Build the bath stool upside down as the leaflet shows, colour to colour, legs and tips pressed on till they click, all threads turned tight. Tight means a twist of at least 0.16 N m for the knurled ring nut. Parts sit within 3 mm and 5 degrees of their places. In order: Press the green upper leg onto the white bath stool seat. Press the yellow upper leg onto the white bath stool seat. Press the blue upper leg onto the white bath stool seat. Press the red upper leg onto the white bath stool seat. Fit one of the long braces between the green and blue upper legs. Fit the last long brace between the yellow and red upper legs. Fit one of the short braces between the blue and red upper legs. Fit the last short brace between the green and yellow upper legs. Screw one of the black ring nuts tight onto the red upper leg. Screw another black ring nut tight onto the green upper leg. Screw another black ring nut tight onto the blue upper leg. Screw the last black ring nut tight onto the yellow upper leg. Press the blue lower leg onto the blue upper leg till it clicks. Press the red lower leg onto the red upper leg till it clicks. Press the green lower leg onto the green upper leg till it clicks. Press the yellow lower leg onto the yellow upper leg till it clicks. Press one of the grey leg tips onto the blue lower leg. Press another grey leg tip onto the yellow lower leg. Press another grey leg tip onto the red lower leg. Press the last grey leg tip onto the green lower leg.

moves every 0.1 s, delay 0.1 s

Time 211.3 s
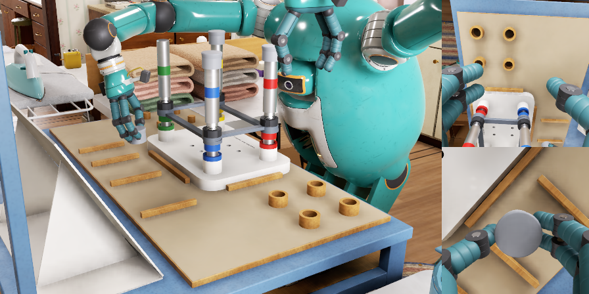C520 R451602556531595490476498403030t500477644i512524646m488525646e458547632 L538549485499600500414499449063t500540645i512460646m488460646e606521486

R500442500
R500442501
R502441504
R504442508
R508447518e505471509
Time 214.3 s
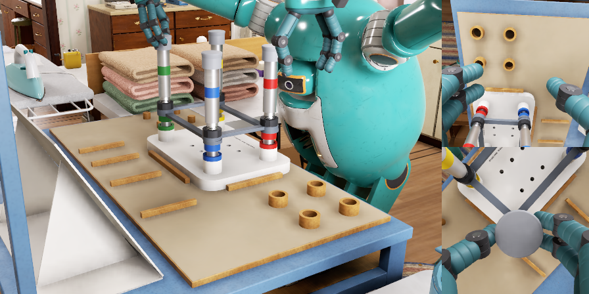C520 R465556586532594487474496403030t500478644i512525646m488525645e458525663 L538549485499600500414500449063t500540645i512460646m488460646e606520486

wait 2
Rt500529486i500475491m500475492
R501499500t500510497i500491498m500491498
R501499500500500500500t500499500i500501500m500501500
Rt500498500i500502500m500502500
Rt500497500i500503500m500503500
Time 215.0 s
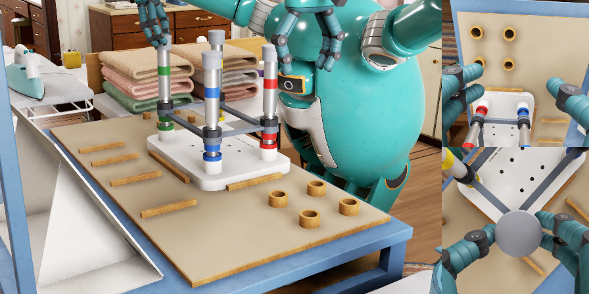C520 R465556586531594487474495404035t500475644i512527647m488528646e458525663 L538549485499600500414499449063t500540645i512460646m488460646e607520486

R500498500t500497500i500503500m500503500
R500488500t500486500i500511499m500512500
R499474501t500486501i500511500m500514500e505486494
R498461504501500501500m500509500e508480494
R496454510501500502500t500495501m500503500e509479495
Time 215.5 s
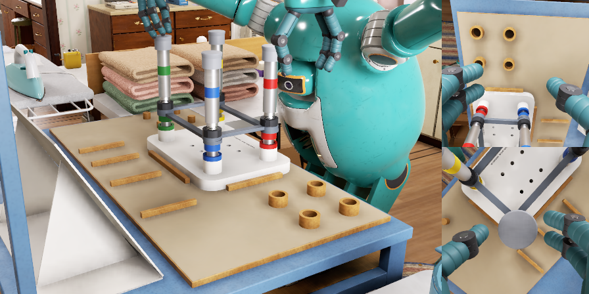C520 R465546587531594488474496403061t500461645i512538647m488540646e460520661 L538549484499600500414500449063t500540645i512460646m488460646e607520486

R490460523501500504500e509481506
R484475536503500506500e509485519
R480490546504500508500e509489531
R479503551504500509500e511493542
R478512553504500508500e510501544
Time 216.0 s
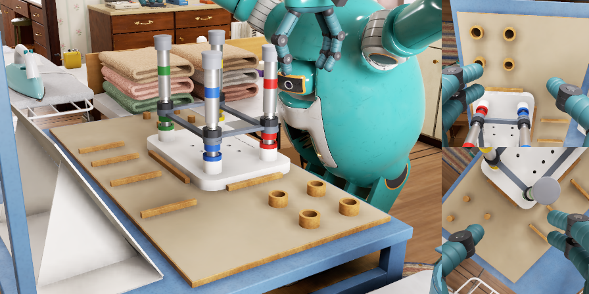C520 R457534604521597491475497403063t500459646i512539647m488540646e464513669 L538549485499600500414499449063t500540645i512460646m488460646e607520486

R479512552503500508500e509506541
R478515552504500509500e509510539
R478514551504500509500e511511537
R480513548504500508500e511511533
R483513541503500507500e511510528
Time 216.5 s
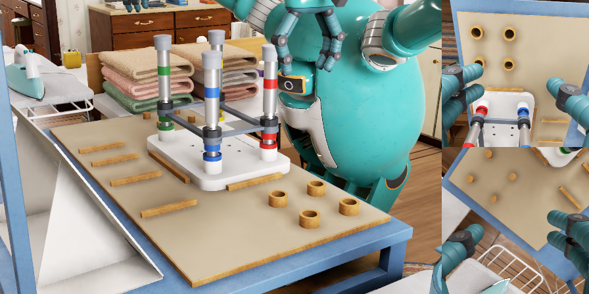C520 R443542635504600498475499403063t500459646i512539647m488540646e471518695 L538549485499600500414500449063t500540645i512460646m488460646e607520486

R489516526502500504500
R494520513502500502500
R498512504
R500504500
hold
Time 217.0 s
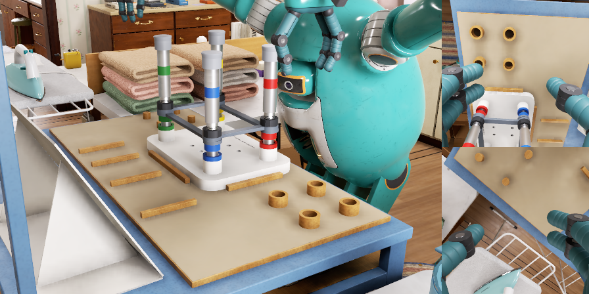C520 R440549643500600500475500403063t500459646i512539647m488540646e473521702 L538549485499600500414499449063t500540645i512460646m488460646e606520486

hold
hold
hold
hold
hold
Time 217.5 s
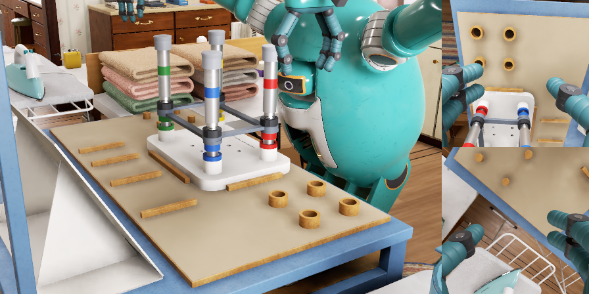C520 R440549643500600500475500403063t500459646i512539647m488540646e473521702 L538549485499600500414499449063t500540645i512460646m488460646e606520486

hold
hold
hold
hold
hold
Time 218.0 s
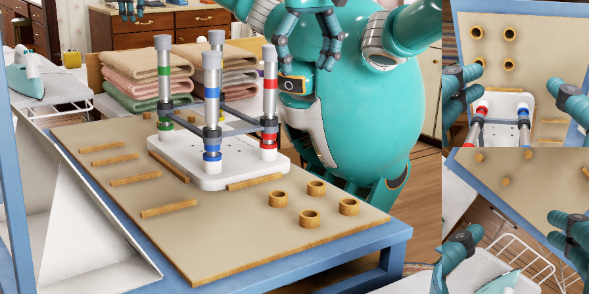C520 R440549642500600500475500403063t500459646i512539647m488540646e473521702 L538549485499600500414499449063t500540645i512460646m488460646e606520486

done
